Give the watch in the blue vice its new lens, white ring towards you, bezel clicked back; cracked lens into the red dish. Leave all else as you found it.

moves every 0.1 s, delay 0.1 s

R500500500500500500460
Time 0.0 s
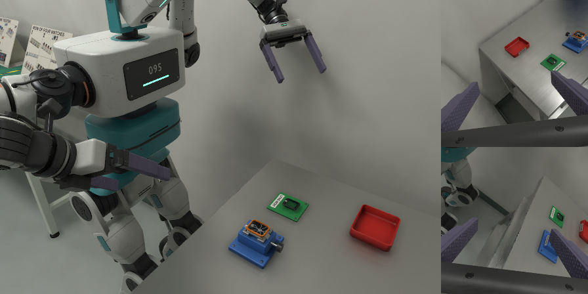C531 R457600377549567556587459473128e351559356 L557573464532563429406510466128e474498484

R505499499500502500460
R514498498501504500460
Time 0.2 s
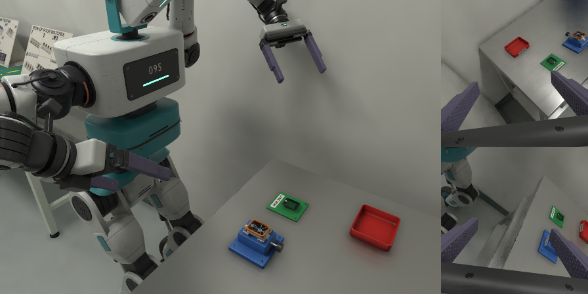C531 R457601377549567556587459473128e351559356 L557573464532563429406510466128e474498484

R525498497503508501500
R535497495504513502473
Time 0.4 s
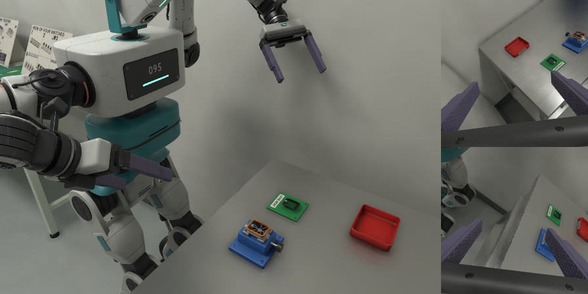C531 R461600376551566555586460469102e352560355 L557573464532563429406510466128e474498484

R539496495504517502500
R538496495504519501500
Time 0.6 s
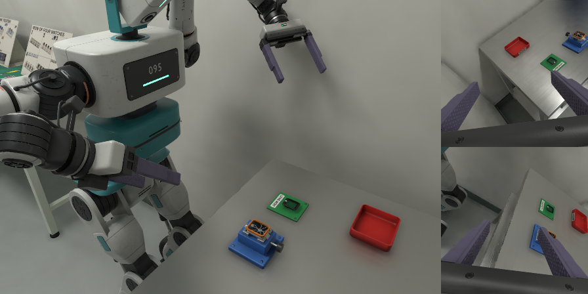C531 R467600375554566552584462461086e357563351 L557573464532563429406510466128e474498484

R535496495504519501500
R533496495505519501500
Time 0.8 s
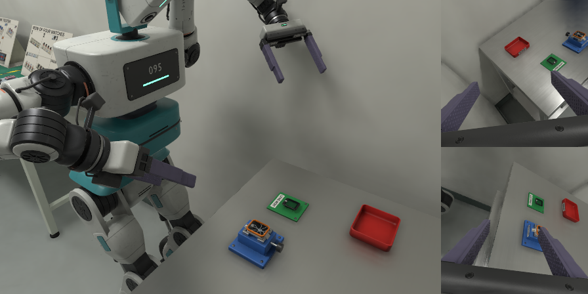C531 R477599374562565545576465446086e361566349 L557573464532563429406510466128e474498483

R532496495505518501500
R531497496505518502500
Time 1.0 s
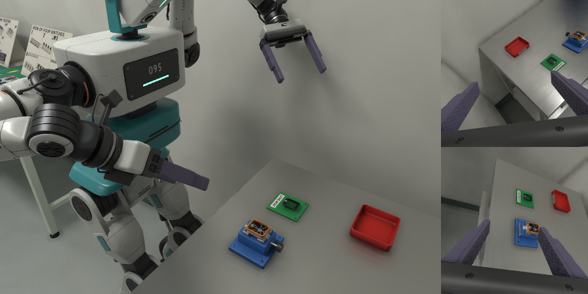C531 R483598373566564540570467437086e365569346 L557573464532563429406510466128e474498483

R530497496505519502500
R528498497504519502500
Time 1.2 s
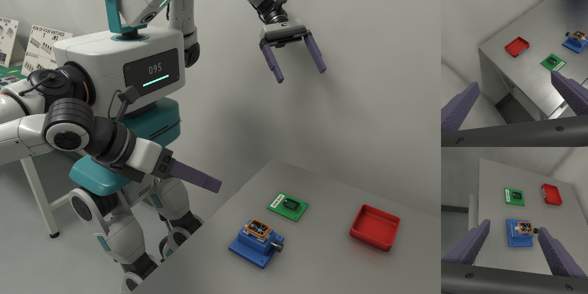C531 R491597372570564531559472425086e370573344 L557573464532563429406510466128e474498483

R528498498504519502500
R528499499505519502500
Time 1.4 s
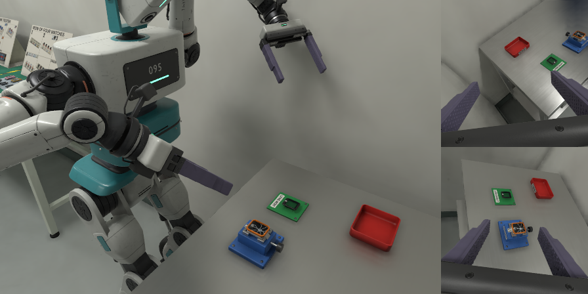C531 R497597371573564523549475416086e376576342 L557573464532563429406510466128e474498483

R528501501505519501500
R527501504505519501500
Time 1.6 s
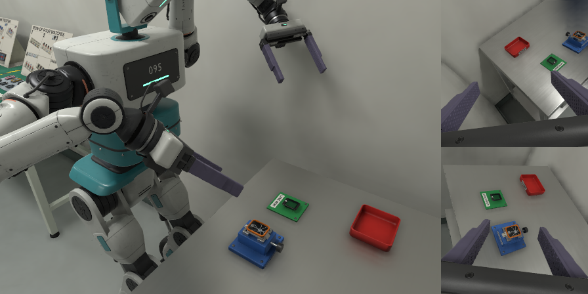C531 R504597371575565515537479409086e384578340 L557573464532563429406510466128e474498483

R525502507505519502500
R523505511505519502500
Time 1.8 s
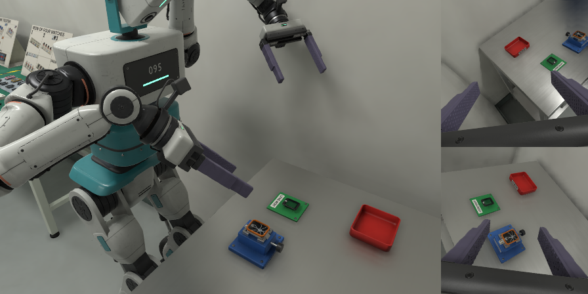C531 R508597372576565509527482405086e392580339 L557573464532563429406510466128e474498483

R518507516504518502500e545504502
R513509521504518502500
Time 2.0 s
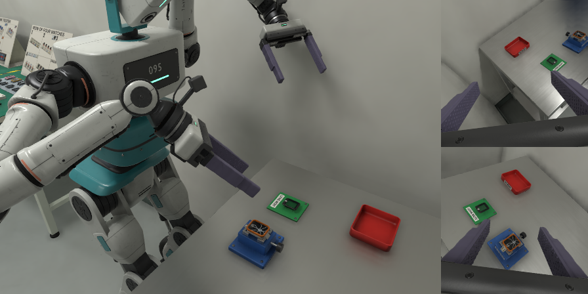C531 R514598375575566499510487401086e402582339 L557573464532563429406510466128e474498483

R507511524505519501500
R501512527505519501500
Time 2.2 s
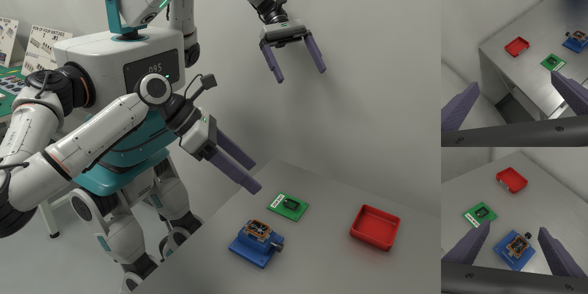C531 R517600380573568491497490401086e412583340 L557573464532563429406510466128e474499483

R497514528505519502500
R497517529505518502500e547504520
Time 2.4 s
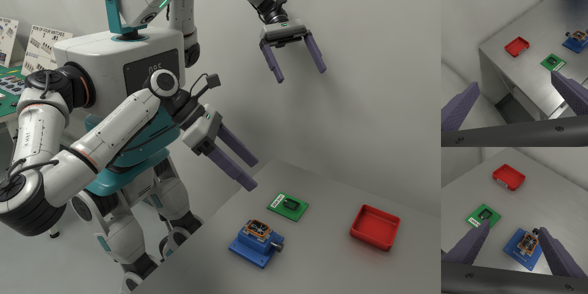C531 R517602384572568485486493401086e422585342 L557573464532563429406510466128e474499483

R497521528505517502500e542497520
R497523525504515502500e536490518
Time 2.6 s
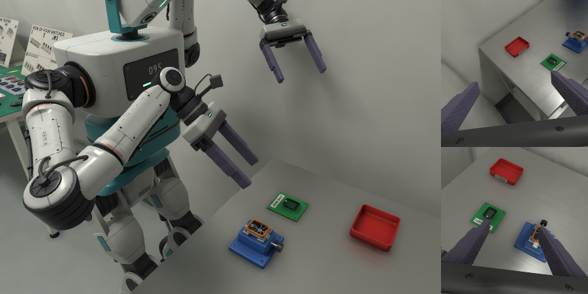C531 R516607392567570476470497405086e432586346 L558573464533563429406510466128e474498483

R497522517503511501500e523491512
R498518508502507501500e512495507
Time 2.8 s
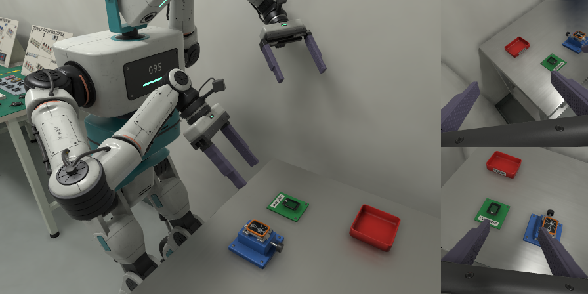C531 R515612397564572471460499408086e441584350 L558573464532563429406510466128e474498483

R499512503e505498504
R499505501501501501500
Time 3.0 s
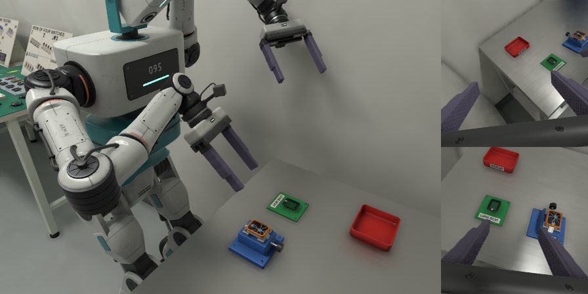C531 R515616398562572469456500410086e443583352 L557573464532563429406510466128e474498483

hold
R500500500
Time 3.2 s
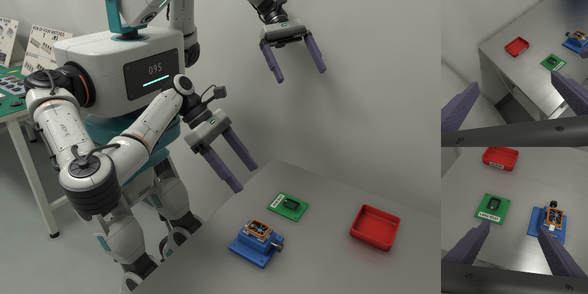C531 R515616398562572469455500411086e444583352 L557573464532563429406510466128e474498483

hold
hold
hold
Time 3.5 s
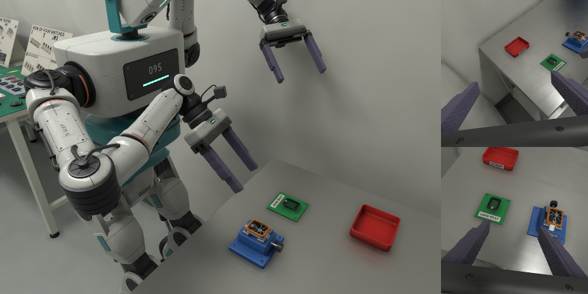C531 R515616398561573469455500411086e444583352 L557573464532563429406510466128e474498484

Le498495511
Le496491521
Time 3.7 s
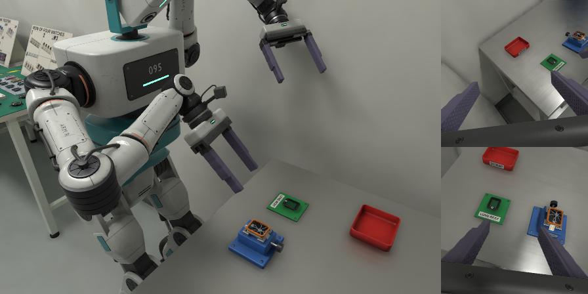C531 R515616398561573469455500411086e444583352 L557573464532563429406510466128e474498484

Le496492520
hold
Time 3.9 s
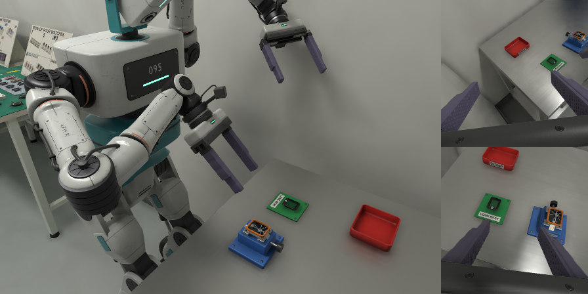C531 R515616398561573469455500411086e444583352 L557573464532563429406510466128e473496488

hold
hold
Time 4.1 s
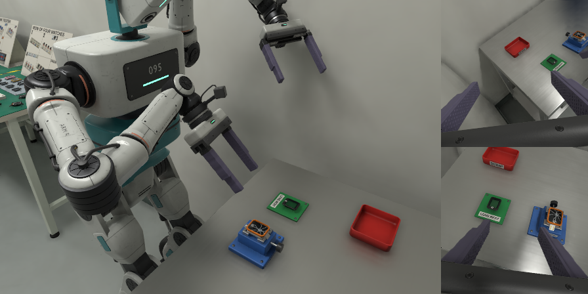C531 R515616398561573469455500410086e444583352 L558573464532563429406510466128e473496490

B505500495
B518500482
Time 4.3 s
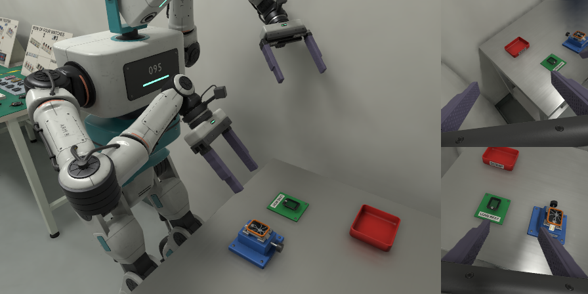C531 R515616398561573469455500411086e444583352 L558573464532563429406510466128e473496490

L501501498 B534499466
B546498456
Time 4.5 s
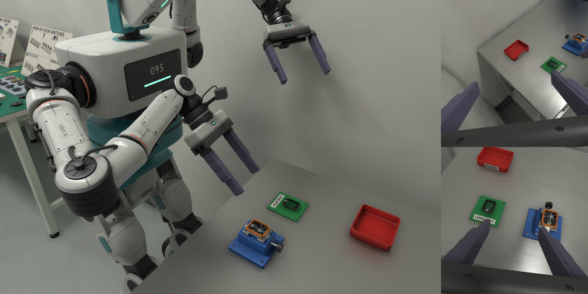C531 R515616395561572468453500412086e444583350 L559573460531562428406511468128e476496488

R501502498 B548498454
B541499460
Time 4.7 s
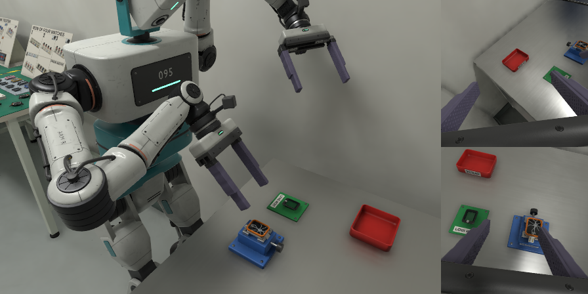C531 R519616380558573463446500416086e443583343 L568573440525563426403510476128e484496478

B526499473
hold
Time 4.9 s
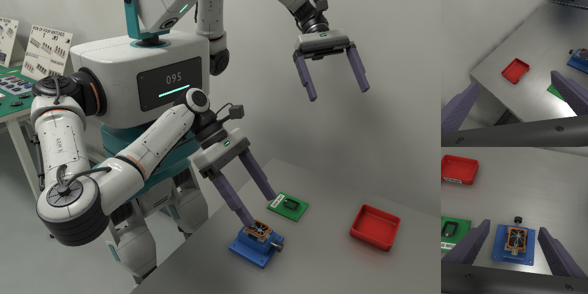C531 R520617371556573460442500418086e443583336 L573574429521563425402510481128e493496469

R499498502 L498498503
hold
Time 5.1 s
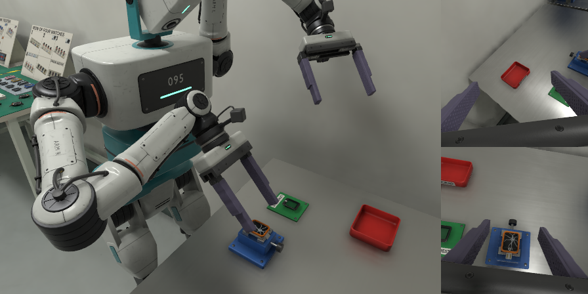C531 R520617368555573460441500419086e442583334 L574574425520563425402510483128e495496466

hold
hold
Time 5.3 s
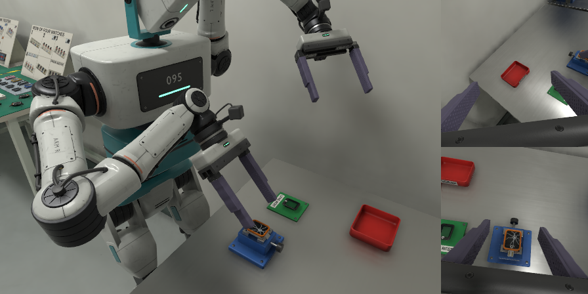C531 R520616369555573459441500419086e442583335 L573573426520563425402510483128e494496466

hold
hold
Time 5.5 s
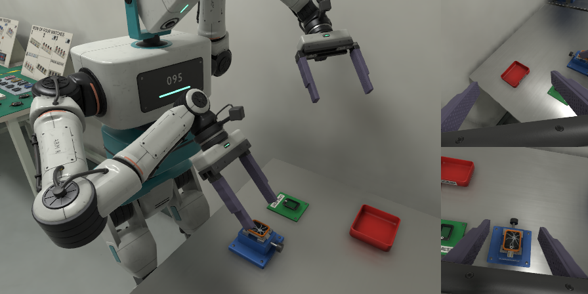C531 R520616369555573459441500419086e442583335 L573573426520563425402510483128e494496467

R501506499500500500462e498496498
R501513498e497494498
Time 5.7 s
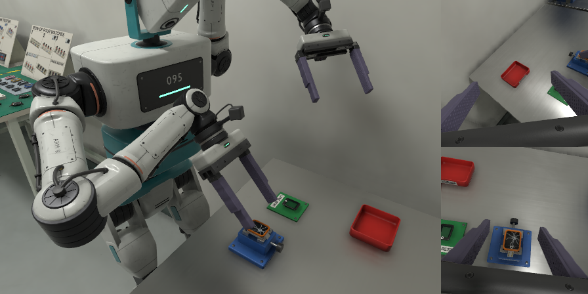C531 R520617369555573459441500419086e442583335 L573573426520563425402510483128e494496467

R501515498e497496498
R500514500e498503500
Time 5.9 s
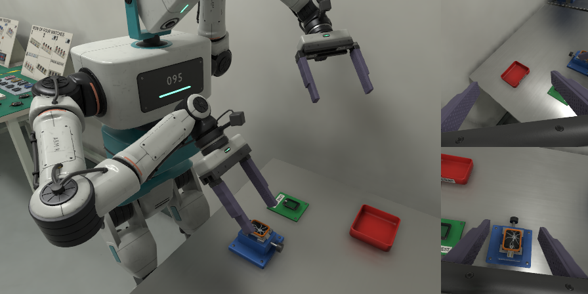C531 R521620368555573459441500419086e442582334 L573573426520563425402510483128e494496466

R500512500
R500510500
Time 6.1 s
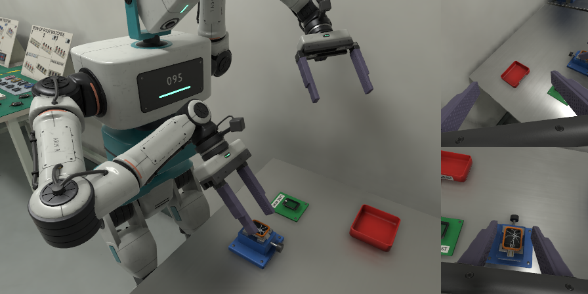C531 R521623368555573459441500419050e441582334 L573573426520563425402510483128e494496466

R500507500
R500505500
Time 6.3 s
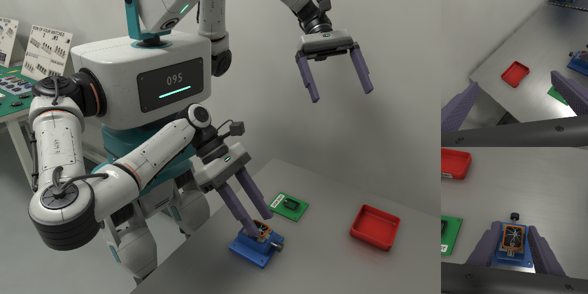C531 R521625368555573459441500419048e441583334 L573573426520563425402510483128e494496466

hold
hold
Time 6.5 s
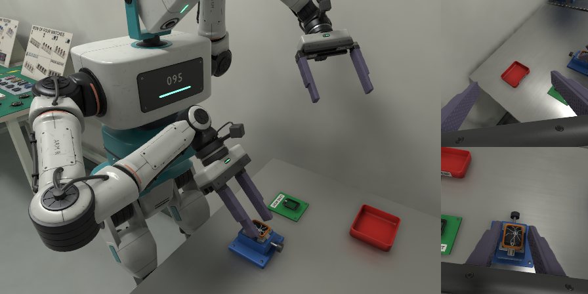C531 R521626368555573459441500419048e440584334 L573573426520563425402510483128e494496466

R500500501500500499460
R500500501500500499460
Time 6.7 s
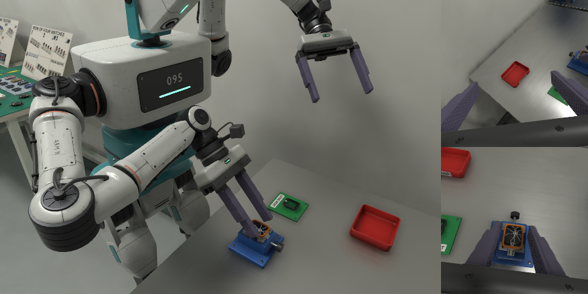C531 R521626368555573459441500419048e440584334 L573573426520563425402510483128e494496466

R500500500500500500460
hold
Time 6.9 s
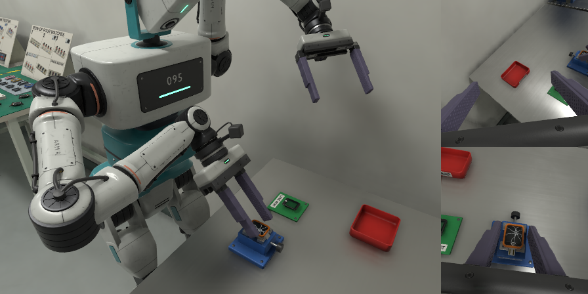C531 R521626368556572459441500419048e440584334 L573573426520563425402510483128e494496466

hold
hold
hold
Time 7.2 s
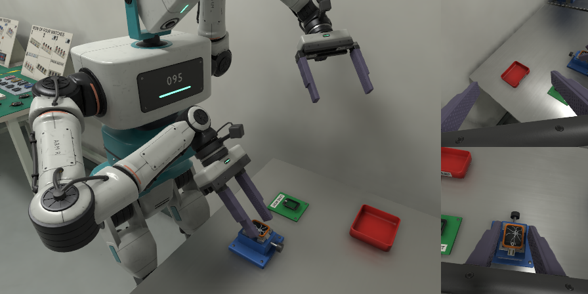C531 R521626368556572459441500419048e440584334 L573573426520563425402510483128e494496466

hold
R500500500500500500464
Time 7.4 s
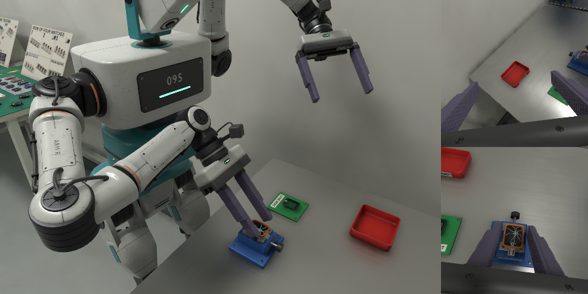C531 R521626368556572459441500419046e440584334 L573573426520563425402510483128e494496466

hold
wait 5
R500496500
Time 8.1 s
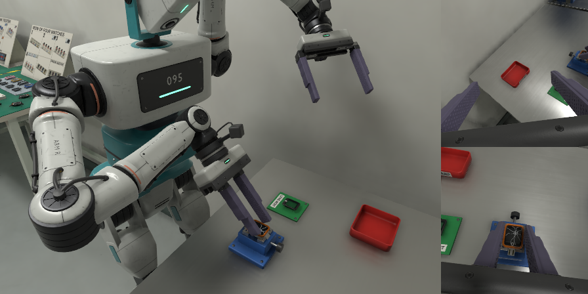C531 R521626368556572459441500419035e440584334 L573573426520563425402510483128e494496466

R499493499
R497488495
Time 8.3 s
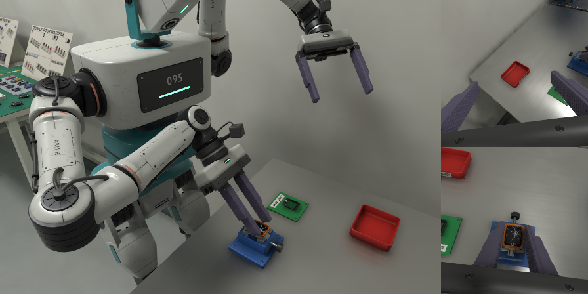C531 R521625368556572459441500419035e440584334 L573573426520563425402510483128e494496466

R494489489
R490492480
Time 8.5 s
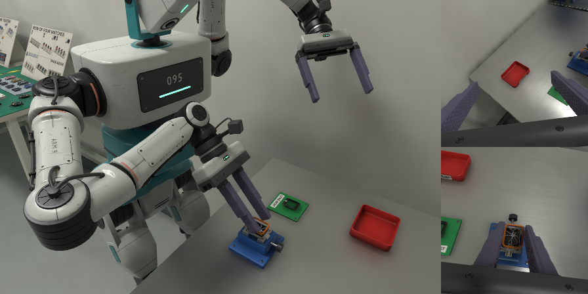C531 R520622367556572459441500419035e440583334 L573573426520563425402510483128e494496466

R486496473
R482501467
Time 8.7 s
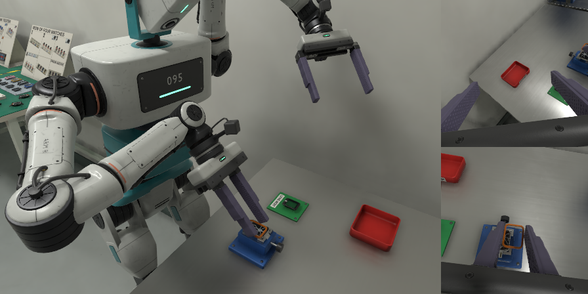C531 R517621362556572459441500419036e435581332 L573573426520563425402510483128e494496466

R480506464
R482514467e456500495
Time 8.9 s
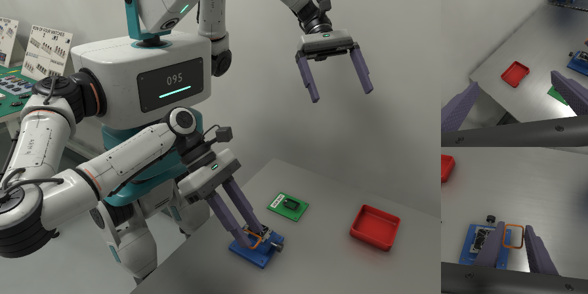C531 R513621354556572459441500419035e426581329 L573573426520563425402510483128e494496467

R486522473e463503498
R491526483
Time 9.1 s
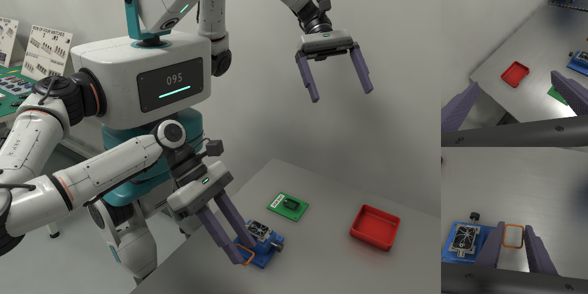C531 R509625347556572459441500419035e415581328 L573573426520563425402510483128e494496467

R495527491
R498523496
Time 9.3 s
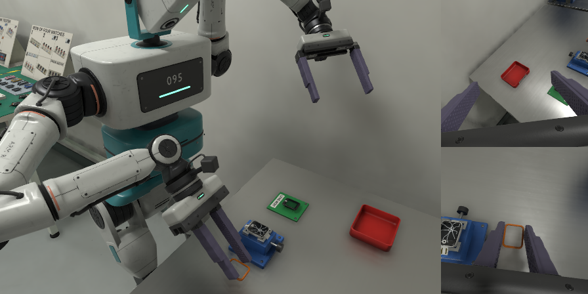C531 R508631344556572459441500419035e410583328 L573573426520563425402510483128e494496467

R499518499
R500512500
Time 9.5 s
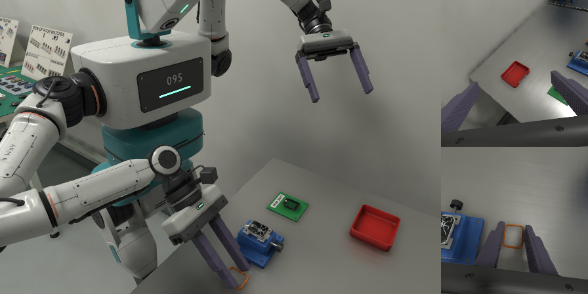C531 R507636344556572459441500419035e408585329 L573573426520563425402510483128e494496466

R500508500500500500510
R500504500
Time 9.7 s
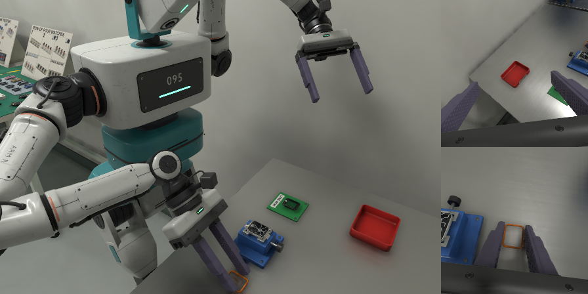C531 R507638344556572459441500419035e408587329 L573573426520563425402510483128e494496466

hold
hold
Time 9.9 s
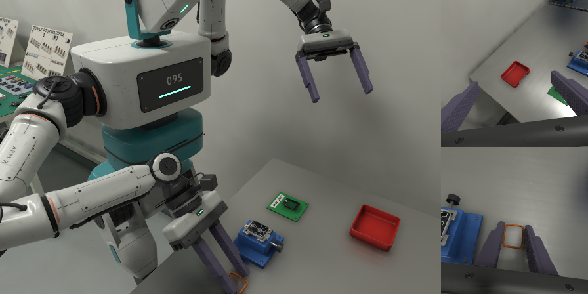C531 R507639344556572459441500419036e408587329 L573573426520563425402510483128e494496466

hold
R500500500
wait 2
R500494500
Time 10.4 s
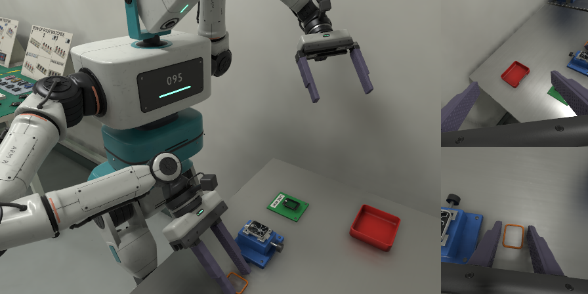C531 R508639344556572459441500419045e408587329 L573573426520563425402510483128e494496466

R500485500
R501473502
